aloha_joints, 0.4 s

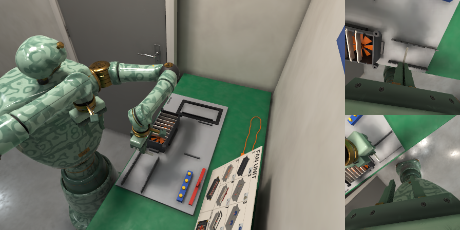R joints 132 9 -86 108 -91 107 -111, 312 30 293, 0 1 -100, -4 -100 -1, 40. L joints 103 42 -92 118 -119 108 60, 416 151 131, -4 -2 -100, 32 -95 1, 2. Torso joints 294. Camera 887 -198 918, -46 53 -71, 76 65 -1
[1.801, 0.734, -1.599, 2.066, -2.070, 1.882, 1.053, 0.02, 2.298, 0.153, -1.493, 1.891, -1.583, 1.860, -1.936, 0.36, 0.294]

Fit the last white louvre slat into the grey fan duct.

[1.815, 1.034, -1.632, 2.190, -2.050, 1.891, 0.873, 0.00, 2.298, 0.153, -1.494, 1.891, -1.583, 1.861, -1.937, 0.36, 0.294]
